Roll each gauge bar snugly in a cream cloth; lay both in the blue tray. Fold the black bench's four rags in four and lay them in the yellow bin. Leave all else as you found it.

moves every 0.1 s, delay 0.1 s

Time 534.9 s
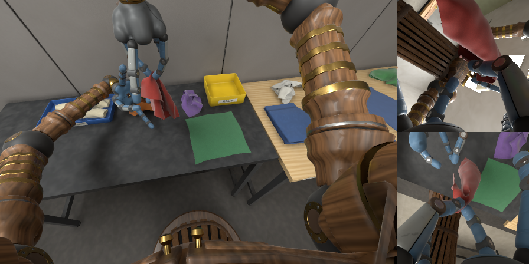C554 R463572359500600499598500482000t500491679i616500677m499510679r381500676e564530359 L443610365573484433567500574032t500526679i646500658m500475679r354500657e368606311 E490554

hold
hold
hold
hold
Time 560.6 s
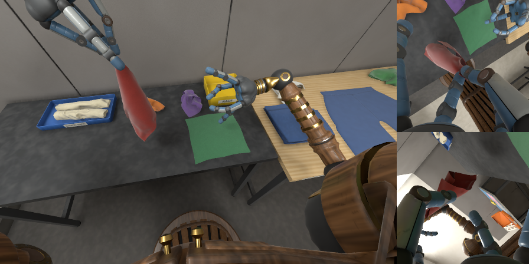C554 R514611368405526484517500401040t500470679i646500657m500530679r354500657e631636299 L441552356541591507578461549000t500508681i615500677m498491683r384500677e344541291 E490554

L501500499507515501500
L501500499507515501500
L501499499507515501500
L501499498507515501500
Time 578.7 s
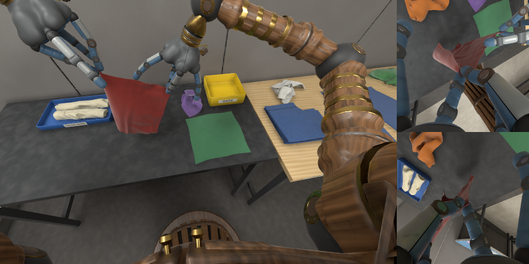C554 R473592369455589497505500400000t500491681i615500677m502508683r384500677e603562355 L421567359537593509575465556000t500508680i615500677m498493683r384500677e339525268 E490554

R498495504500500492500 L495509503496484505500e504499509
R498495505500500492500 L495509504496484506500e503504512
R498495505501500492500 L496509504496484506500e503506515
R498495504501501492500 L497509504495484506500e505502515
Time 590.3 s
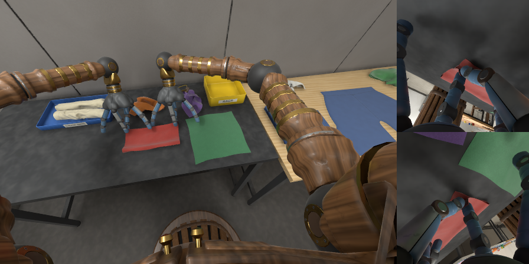C554 R470653376509586450501450413000t500491681i615500677m502508683r384500677e557580364 L410653366508587451499550587000t500508680i615500677m498493682r384500677e358565311 E490554

R501498500t500517490i501500500m498474486 L500498500
R501497500t500509493i508500497m498483491r492500496 Lt500492494i508500496m502516491r492500496
R501497500t500495496i520500489m498503497r480500489 L501497500t500506497i517500491m502497497r483500491
R501498500t500486498i522500487m498517497r478500487 L501497500t500515499i523500487m502484497r477500486
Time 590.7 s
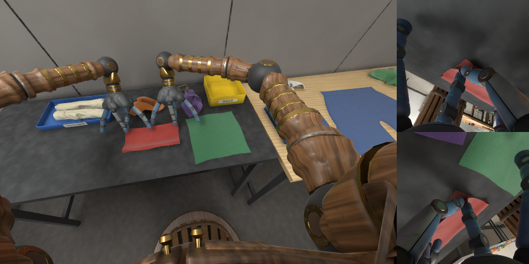C554 R470653377509586451501450413000t500488680i624500673m502506682r376500673e557579364 L410653367508587451499550587000t500510679i623500673m498493682r377500673e358564311 E490554

R501498500t500483500i519500487m497521497r481500487 L501497500t500518500i520500487m502486495r480500486
R501497500t500488500i513500490m498520498r487500490 L501497500t500513500i514500489m501478499r486500489
R501497500t500497500m500509500 L501497500t500504500i508500493m500489501r492500493
R501498500 L501498500t500499500m500495501
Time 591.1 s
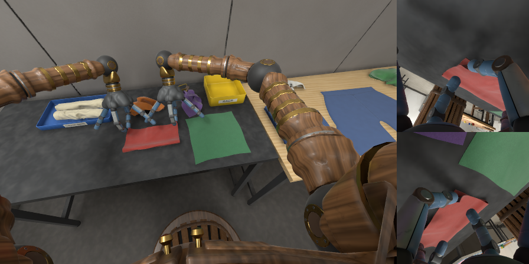C554 R470652377509586451501450413032t500474679i644500659m500526678r355500658e557579364 L410652367508587451499550587032t500527679i644500659m500475678r356500659e358564311 E490554

Rm500499501
Ri501500499
Rm500499500
hold
R501497500t500498500m500502500 L501498500t500503500m500497500
R501492502t500492500m500508500 L501495501t500505500m500496500
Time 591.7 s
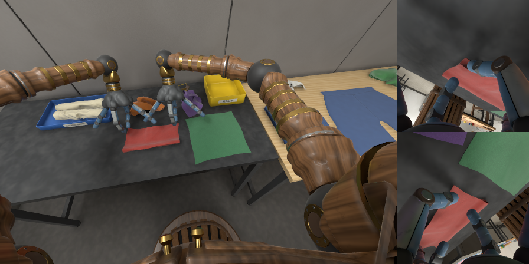C554 R470652378509586450501450413031t500474679i646500658m500525679r354500658e556579364 L410652367508587451499550587032t500526679i646500658m500474679r354500658e358564312 E490554

R500486505t500487500m500514500 L501491502m500496500
R501481505501503500500t500484500m500517500 L500487504
R502480502503506499500t500483499m500518500 L499485505
R505485499505509498500t500486499m500515500e511487501 L495484502502500500500
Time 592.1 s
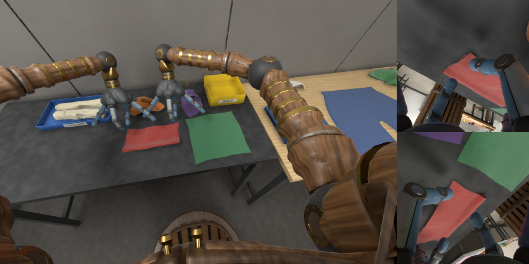C554 R470645380507587451498451413061t500459679i646500657m500540679r354500658e557577364 L410648369508587451499550587040t500530679i646500658m500471679r354500658e359562312 E490554

R505491497506512498500t500492500 L491485498504499501500
R506492495506514498500 L487487494506499502500
R505493493506514498500 L486490491506499502500
R506493493506514497500 L485491489506498501500
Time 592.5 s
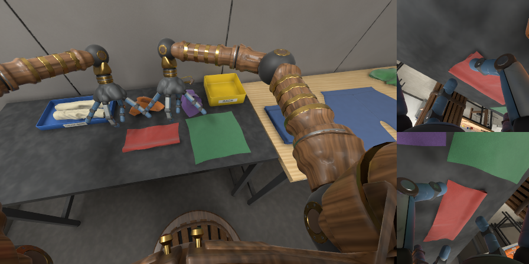C554 R472641378502592460477461411084t500448679i646500657m500552679r354500658e566570364 L404642368507590458497543590040t500530679i646500658m500470679r354500657e353556306 E490554

R506493494505514497500e514489499 L484492489507498501500
R506493494506514498500 L484492489507498502500
R506492493506514498500 L485492489507498502500
R506492493506514498500 L485491489507498502500
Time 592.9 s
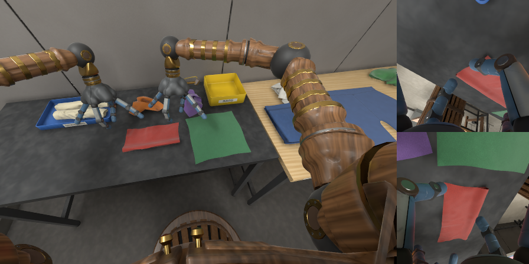C554 R474638376498595469456471415084t500448679i646500657m500552679r354500658e574565364 L397638364506595468493532594040t500530679i646500658m500470679r354500657e345551295 E490554

R506493494506514498500 L484491489506498501500
R506493494506514498500 L484492489506498501500
R506493493506514497500e508486498 L485492489507498502500
R505493493506514497500e506483498 L485492489507498502500
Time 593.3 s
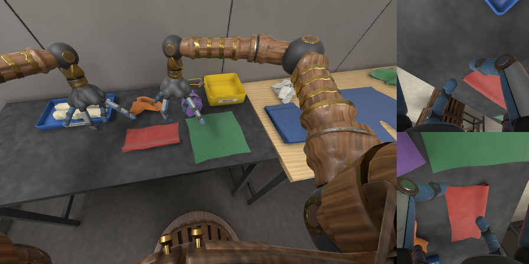C554 R475636374496597478439480424084t500448679i646500657m500552679r354500658e579561363 L390636360505597477490524597040t500530679i646500658m500470679r354500657e341548286 E490554

R506493493506514498500 L484492489507498502500
R506493493506513498500 L485492489507498502500
R505493494506513497500 L485491489507499501500
R505493494506514497500 L484492489506499501500
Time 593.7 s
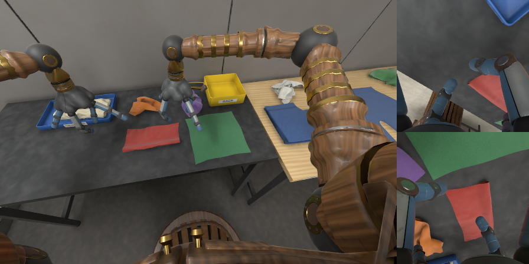C554 R477633372497599490421491439084t500448679i646500657m500552679r354500658e582553361 L381632356502599489487511599040t500530679i646500658m500470679r354500657e334544271 E490554

R505493493506514497500e500485498 L485492490506498502500
R505494494505512498500e499485498 L488493491506498502500
R505495495504509498500 L490494492505499501500
R504496497503506499500 L493496494503499501500e496504489
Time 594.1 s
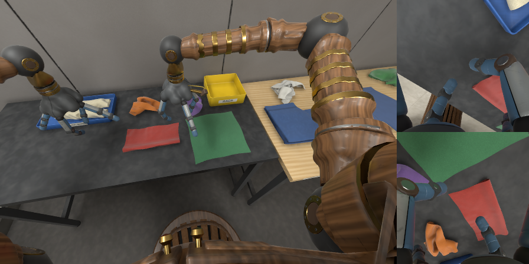C554 R479631370499600498412498453084t500448679i646500657m500552679r354500658e583547361 L376630353500600497485503599040t500530679i646500658m500470679r354500657e332542263 E490554

R502498497502504499500 L495497497502499501500
L499498498
R501499499500501500500
L501499499
